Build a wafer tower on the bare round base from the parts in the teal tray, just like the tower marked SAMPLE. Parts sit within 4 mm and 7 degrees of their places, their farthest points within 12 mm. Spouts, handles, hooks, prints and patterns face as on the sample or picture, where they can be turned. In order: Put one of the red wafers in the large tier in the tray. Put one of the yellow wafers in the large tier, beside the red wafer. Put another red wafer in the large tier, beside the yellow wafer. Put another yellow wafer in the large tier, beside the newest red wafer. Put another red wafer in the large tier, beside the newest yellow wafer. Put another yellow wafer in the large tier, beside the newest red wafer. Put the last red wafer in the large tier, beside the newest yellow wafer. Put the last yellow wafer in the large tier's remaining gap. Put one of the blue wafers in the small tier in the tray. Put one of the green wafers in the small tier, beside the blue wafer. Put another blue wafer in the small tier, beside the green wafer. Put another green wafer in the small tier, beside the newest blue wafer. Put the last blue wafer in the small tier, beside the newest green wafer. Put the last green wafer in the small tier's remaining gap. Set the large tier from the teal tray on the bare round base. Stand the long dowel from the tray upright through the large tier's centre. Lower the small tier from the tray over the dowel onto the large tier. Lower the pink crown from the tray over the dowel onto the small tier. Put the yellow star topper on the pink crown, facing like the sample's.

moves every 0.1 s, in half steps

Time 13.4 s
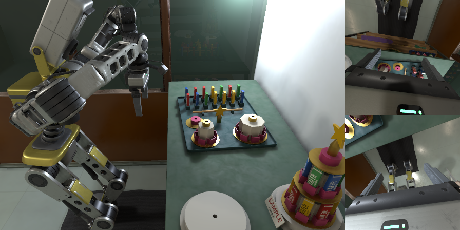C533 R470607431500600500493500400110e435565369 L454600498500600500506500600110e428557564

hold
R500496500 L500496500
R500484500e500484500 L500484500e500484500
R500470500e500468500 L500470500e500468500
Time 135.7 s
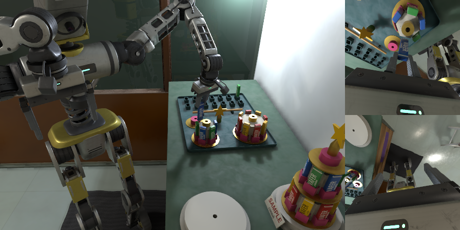C533 R439579361500600500418500442110e369537349 L526637476485596523418501443026e511542518

L502562496501500497500
L502548499
L502540499
L500536500
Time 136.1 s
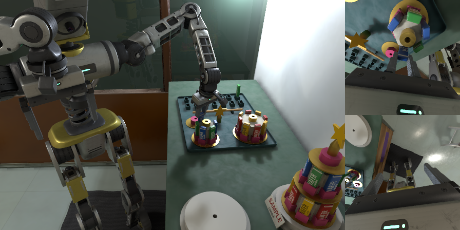C533 R439579361500600500418500442110e369537349 L527649476486596523418502443026e516551517

L500532500
L500526500
L500514500
hold
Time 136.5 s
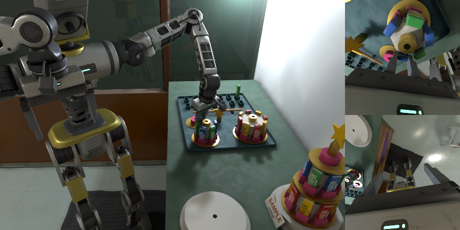C533 R439579361500600500418500442110e369537349 L527654476486596523418502443026e518555517

hold
L500500500500500500509
hold
hold
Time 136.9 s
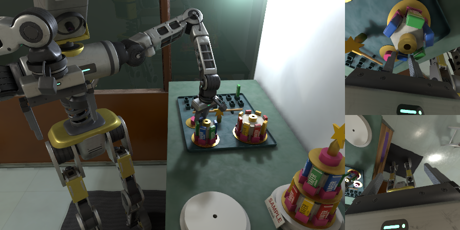C533 R439579361500600500418500442110e369537349 L527654476486596523418502443035e518555517

hold
L500498500
L500482500
L502462503
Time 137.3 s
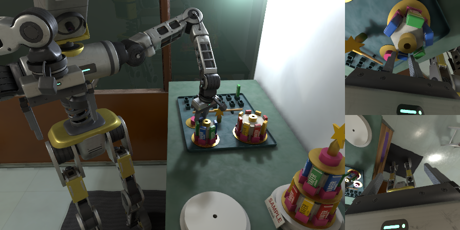C533 R439579361500600500418500442110e369537349 L527653476486596523418502443035e517554517

L516444520496490498500
L533438543491480494500
L549458566489474491500
L561486580488470489500
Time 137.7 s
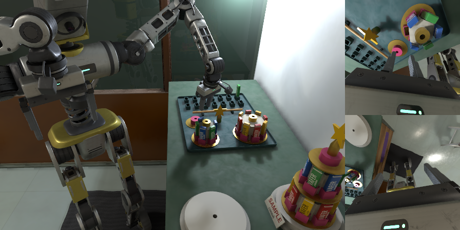C533 R439579361500600500418500442110e369537349 L533642485488598516426502432035e508540519

L567500585488468489500
L567502585489468488500
L567500585491468487500
L565500586491468487500
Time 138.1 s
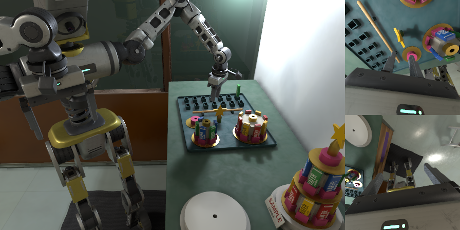C533 R439579361500600500418500442110e369537349 L548641504494600505446501416035e503539525

L565500586492470484500
L567500585492470484500
L568502587494468484500
L568504587494468484500
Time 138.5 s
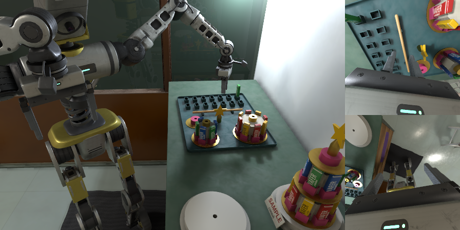C533 R439579361500600500418500442110e369537349 L563642523506600498468500405035e502544529

L568504587496468483500
L568504587498468482500
L567504590498468482500
L566504588499470484500
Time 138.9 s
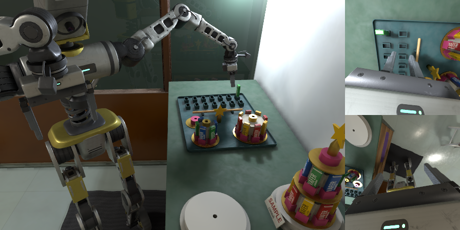C533 R439579361500600500418500442110e369537349 L578643543519598498492500400035e505554531

L561508580500472486500
L550512568501478487500
L533520543502488492500
L515524519
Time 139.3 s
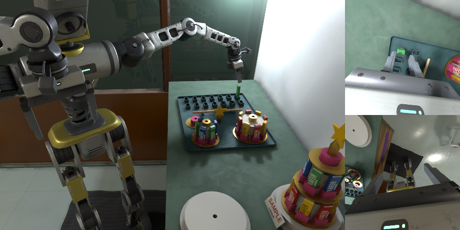C533 R439579361500600500418500442110e369537349 L589645557527596502507500400035e512568527

L506520506
L501512502
L500506500
hold
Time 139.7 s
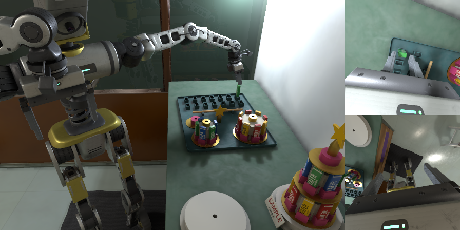C533 R439579361500600500418500442110e369537349 L589648558528596502508500400035e514571526

L499502498
hold
L500500500
L502500499
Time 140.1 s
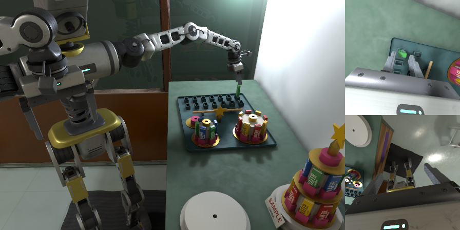C533 R439579361500600500418500442110e369537349 L589648558528596502508500400035e514570526

L507498488
L512498475
L518496462
L522496457
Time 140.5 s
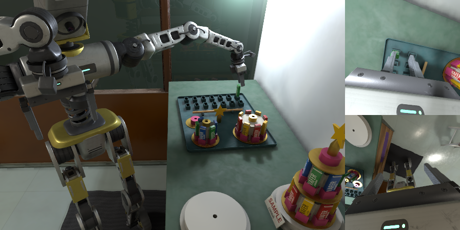C533 R439579361500600500418500442110e369537349 L592648552528596502508500400035e514570525

L519498463
L512500475
L506504487
L501506494
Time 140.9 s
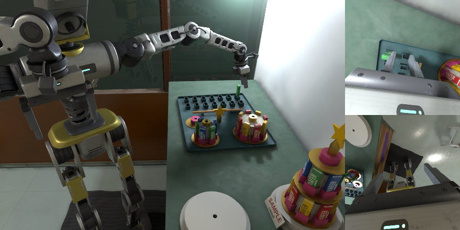C533 R439579361500600500418500442110e369537349 L595648547528596502508500400035e515570524

L501504497
hold
hold
hold
L494498513
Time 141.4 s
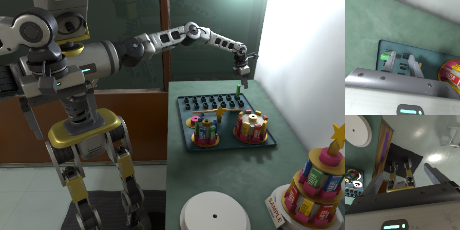C533 R439579361500600500418500442110e369537349 L595648547528596502508500400035e515570524

L486498526
L480496538500502500500
L477496542
L482496534500502500500
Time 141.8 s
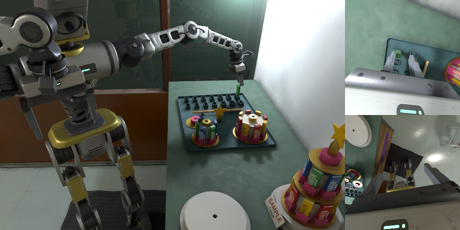C533 R439579361500600500418500442110e369537349 L590648555528596502507500400035e514569526

L488500522
L493504514
L496506505
hold
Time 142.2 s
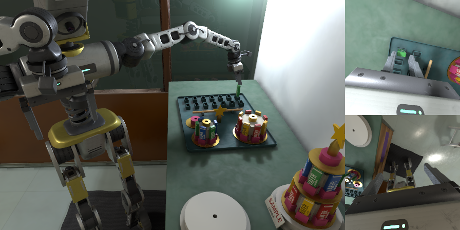C533 R439579361500600500418500442110e369537349 L589648557528596502506500400035e513570526

hold
hold
L501508502
L501516502500498500500
L500524500
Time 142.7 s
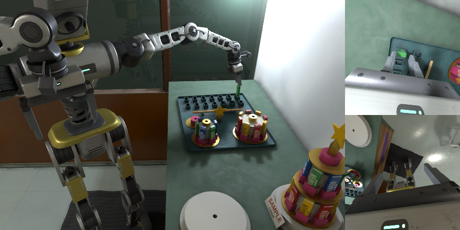C533 R439579361500600500418500442110e369537349 L589650558528596502507500400035e514571526

L499528503500498500500
L501524502
L503516501
hold
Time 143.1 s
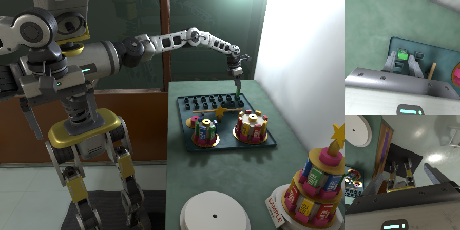C533 R439579361500600500418500442110e369537349 L589655558528596502508500400035e516575523

L500502500
hold
hold
L500500500500500500489
hold
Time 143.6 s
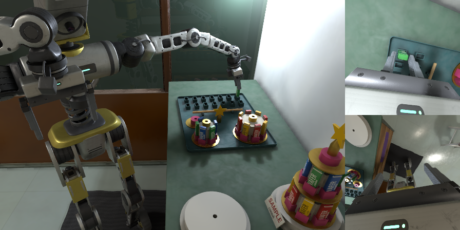C533 R439579361500600500418500442110e369537349 L589655558528596502508500400033e516575523

hold
hold
L498498501
L498482501
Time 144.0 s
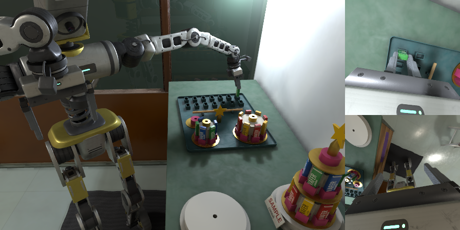C533 R439579361500600500418500442110e369537349 L589655558528596502507500400026e516575523

L497462499
L492442488e467450534
L486428476500504500500
L480436463500516500497
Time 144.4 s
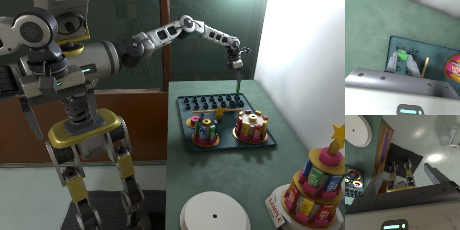C533 R439579361500600500418500442110e369537349 L587641555528596502505500400026e510564530

L474462455500530500500
L474480450498536501500
L472484451498538501500
L471484452500538500500
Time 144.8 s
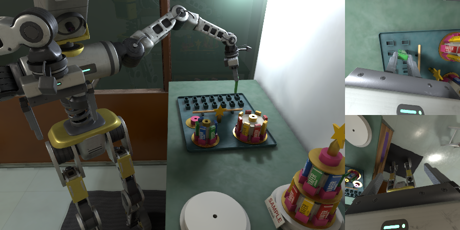C533 R439579361500600500418500442110e369537349 L581636544527596494478500403025e502555534

L471484452500538500500
L472484451498538501500
L471484452498538501500
L471484452500538500500
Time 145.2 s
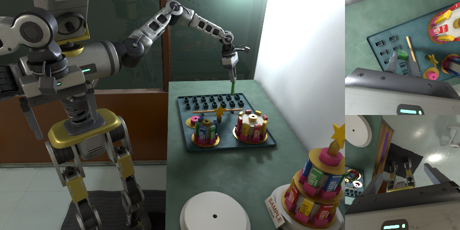C533 R439579361500600500418500442110e369537349 L574633533524596486450500413025e496550536

L471484452500538500500
L471484452500538500500
L471484452498538501500
L471486452498536501500
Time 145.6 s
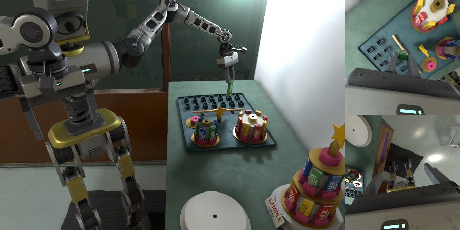C533 R439579361500600500418500442110e369537349 L568629522519596480427500431025e492547538

L471488452500536500500
L469490451500538500500
L469492451500538500500
L468494452500538500500
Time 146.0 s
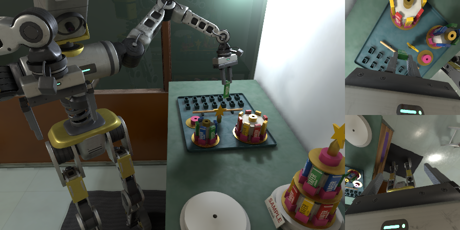C533 R439579361500600500418500442110e369537349 L561627511513596476411501455025e489546538

L468496452498538501500
L471498452498536501500
L469498451501536502500
L468500452501538502500
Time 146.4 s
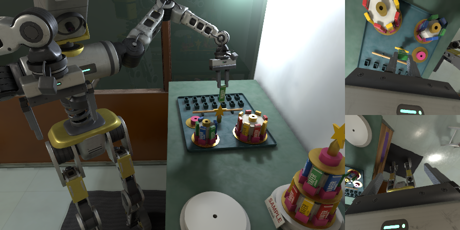C533 R439579361500600500418500442110e369537349 L554626501505596473402500483025e489546539

L468500452500538500500e503512505
L469500453500538500500e505512504
L469500453498538501500
L468500452498538501500
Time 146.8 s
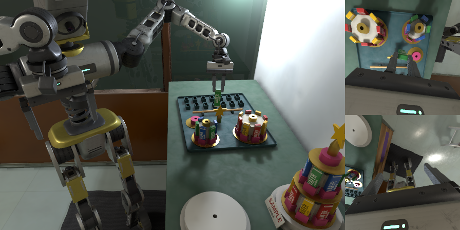C533 R439579361500600500418500442110e369536349 L547627490497596473401500512025e490548539

L468500452500536500500
L469500453500536500500
L469500453498536501500
L473504460498528501500
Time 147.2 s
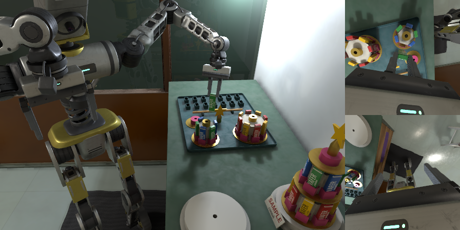C533 R439579361500600500418500442110e369536349 L540627480489596474408500539025e493549538

L481510472500516500500
L489514483
L497512492
hold
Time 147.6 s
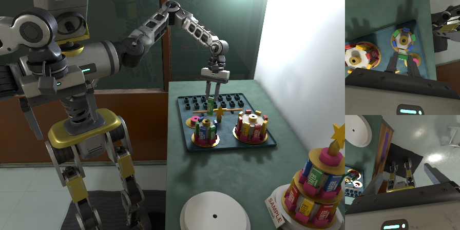C533 R439579361500600500418500442110e369536349 L538629477488596475410500543025e495550537

L501502502
hold
hold
L500516500
L499536498
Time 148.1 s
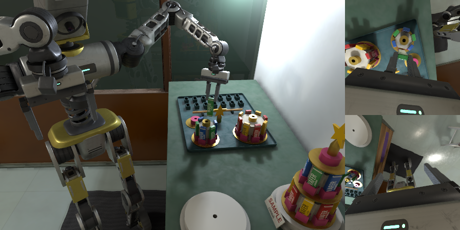C533 R439579361500600500418500442110e369536349 L538631477488596475409500543025e496550537

L498558497500502500500
L498570497
L499562498
L500548500
